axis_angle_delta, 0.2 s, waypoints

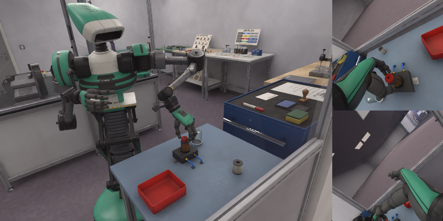R 420 36 353, 16 99 -4, 98 -15 8, 96, tips 15 -12 123, 21 106 124, 4 106 125, -13 107 122, -28 104 102. L 426 334 104, -1 -1 -100, -72 -70 1, 37, tips 15 -21 124, 24 -73 126, 6 -73 125, -10 -40 65, -21 -39 58. Base. Camera 1204 127 611, -90 15 -41, 20 98 -7

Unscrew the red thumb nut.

right position: 0.0 0.0 0.0; thumb: 0.0 0.0 0.0
left position: 0.0 0.1 0.1; rotation: 0.00 -0.02 -1.00 29.5; gripper: 3.8; thumb: 0.0 -0.1 0.0; index: 0.0 0.0 0.0; middle: 0.0 0.0 0.0; ring: 0.0 0.0 0.1; little: 0.0 0.0 0.1
base: 0.0 0.0 0.0
